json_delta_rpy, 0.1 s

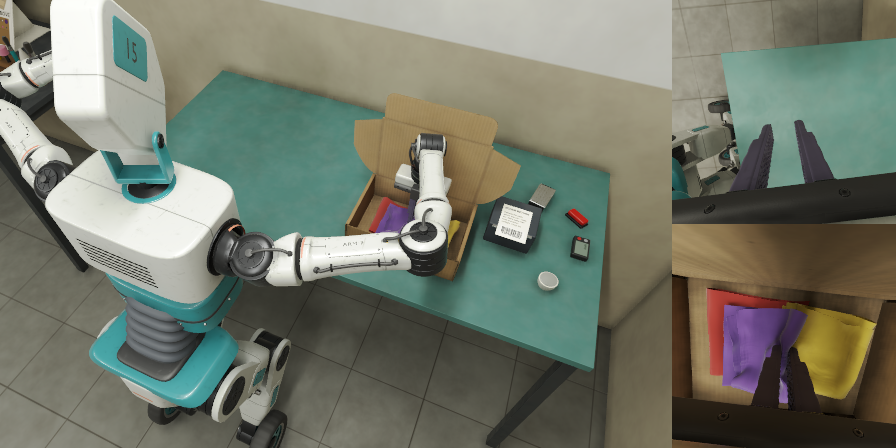R 464 -452 49, 0 0 -100, -3 -100 0, 9. L 372 327 178, 0 0 -100, 100 8 0, 30. Base. Camera -360 -579 1018, 58 25 -77, 40 -91 1

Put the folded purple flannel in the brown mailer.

{"right": {"position": {"x": 0.1, "y": -4.5, "z": -0.9}, "rotation": {"roll": 0.1, "pitch": 0.0, "yaw": 0.0}, "grip": 0.19}}
